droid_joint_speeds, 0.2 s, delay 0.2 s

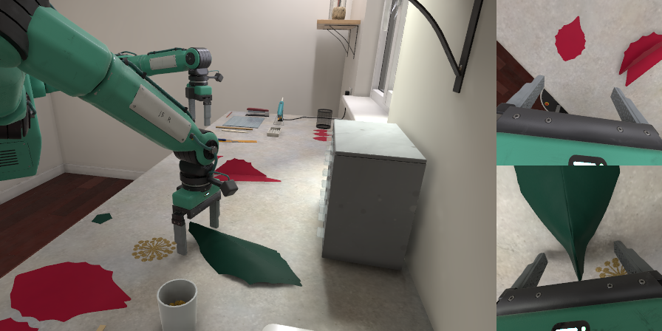R joints -8 117 -20 119 103 -52 83, 404 -520 22, 1 0 -100, -88 -47 -1, 110. L joints 96 8 -84 73 94 -98 66, 640 -40 167, 0 0 -100, 0 -100 0, 110. Torso joints 619. Camera 141 -1092 422, 53 77 -35, 83 -56 3

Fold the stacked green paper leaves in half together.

[-0.03, -0.06, 0.01, -0.14, 0.04, -0.04, -0.09, 0.00, 0.00, -0.01, 0.00, -0.01, 0.00, 0.00, 0.00, 0.00, 0.000]
